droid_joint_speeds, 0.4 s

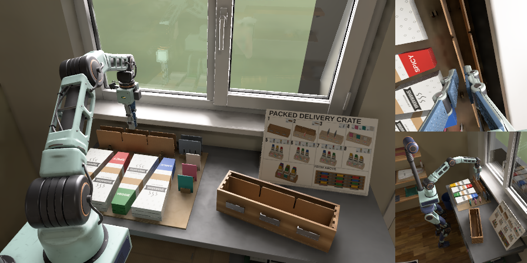R joints -18 59 -15 53 14 70 96, 678 134 164, 0 0 -100, 100 -1 0, 14. Torso joints 382. Base. Camera -342 -384 846, 82 18 -55, 21 -98 -1

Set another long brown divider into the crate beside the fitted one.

[0.00, 0.06, 0.01, 0.02, 0.01, -0.08, -0.01, 0.90, 0.000, 0.000, 0.000, 0.000]
